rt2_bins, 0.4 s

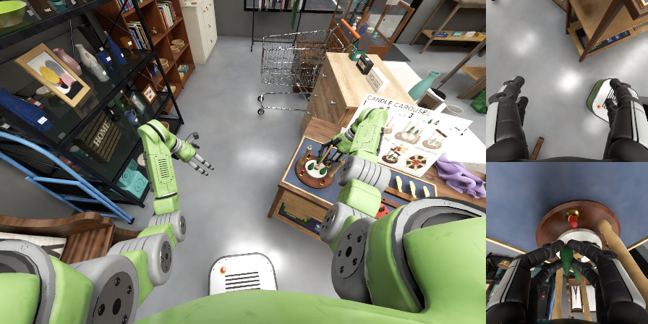R 538 -459 87, -2 35 -94, -100 -5 0, 3, tips 18 -11 145, 18 8 145, -18 13 146, -18 -15 146. L 561 141 128, 19 -42 -89, -88 -47 3, 126, tips 18 74 147, 18 -74 147, -18 -74 147, -18 74 147. Base. Camera 106 -9 737, 57 -5 -82, -10 -100 0

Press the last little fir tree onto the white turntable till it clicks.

0 128 128 125 128 128 128 255 128 144 119 128 106 114 128 106 114 128 150 115 128 128 128 128 128 128 0 128 128 128 128 128 128 128 128 128 128 128 128 128 128 128
